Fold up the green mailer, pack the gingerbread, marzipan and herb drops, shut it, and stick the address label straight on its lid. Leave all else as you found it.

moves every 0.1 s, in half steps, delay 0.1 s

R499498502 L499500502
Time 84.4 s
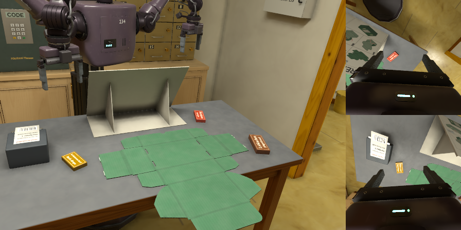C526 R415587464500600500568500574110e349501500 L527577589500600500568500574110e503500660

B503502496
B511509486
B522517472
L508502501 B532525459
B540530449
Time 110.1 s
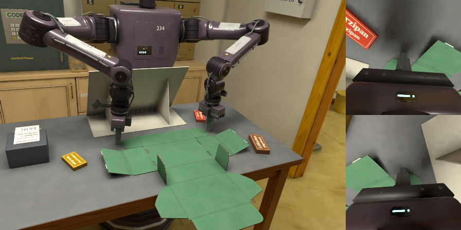C526 R458647473495600498493502600000e397543469 L553647515505600502569498428000e596543559

R510504506 L488504497
R516502509 L483504495
R516502509 L482504492
R512502507 L483504493
R509500504
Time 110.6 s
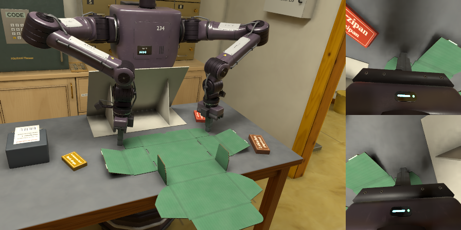C526 R460648474495600498493502600000e400543468 L552648514506600502569497428000e595544556

R509498504 L487500495
R507496503 L487498495
R507490503 L487494495
R508486506 L488488497
R508486506 L488486497
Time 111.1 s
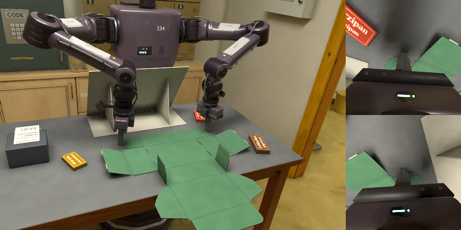C526 R460647474494600498493502600000e401543468 L551648514506600503569497428000e595544555

hold
hold
R508498506
hold
R510492506 L489490495
R512480507 L487480495
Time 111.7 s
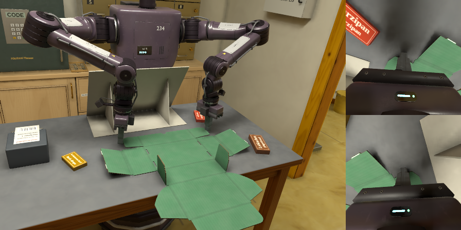C526 R460646474494600497493502600000e400542468 L551646514506600502569497428000e595543556

R518470509502500494500 L482472492498502506500
R523466512504500491500 L476466490497502507500
R529466514505494489500 L470464488495506511500
R533468514505482489500 L466468484495518511500
R537476515504474491500e513484499 L462476482496526509500
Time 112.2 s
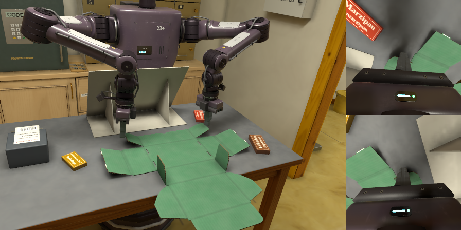C526 R463638476497600499492501600000e399539469 L548638513504600502568499426000e595540557

R544482518502470494500 L455482479498530506500
R550488521503468499500 L447488476498532504500e476482458
R554490520501468498500 L446490473499532502500
R555496523501474498500 L445496475499526502500
R554504527 L444506479
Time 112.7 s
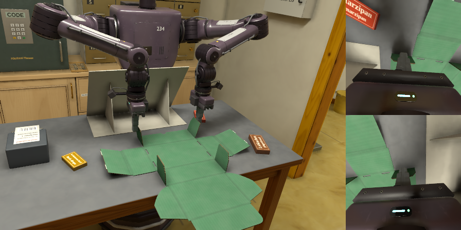C526 R475633480500600500465500594000e409536467 L537634507500600500545500411000e590536549

R552518526 L447520482
R547534524 L451532482
R534546516e550522495 L463544485
R520550508498500499500 L477550493
R508540506 L490540498498500499500
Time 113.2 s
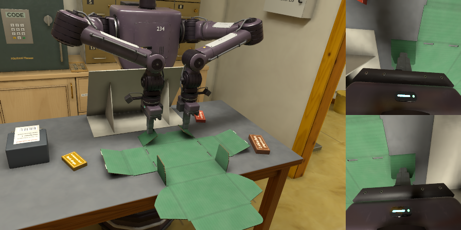C526 R488640486500600501460499592000e425539465 L524640501500600500540500408000e581540535

R503520503 L497520501
R499484502 L499486502e498488499
R499448502 L499450502e501470507
R498416499 L501416503e509450521
R493400501e474436515 L504400506e506432528
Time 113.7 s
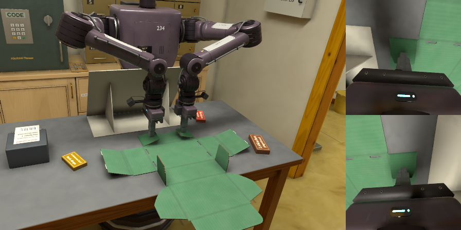C526 R490640486500600500460500592000e427539465 L523641500500600500540500408000e580540534

R491416501e480434518 L506416507e498434525
R495460502e494464510 L502460505e497464512
hold
L501502498
hold
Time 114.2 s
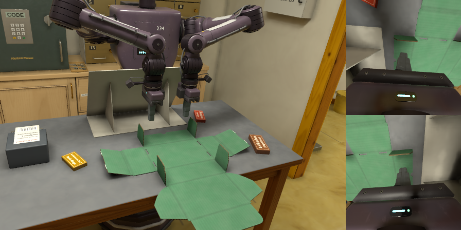C526 R489625486500600500460500592000e423527468 L523625501500600499540499408000e581528539

hold
hold
hold
R525500456503500493540 L462516508494500498540
R551504408505500487540 L430534512489500495540
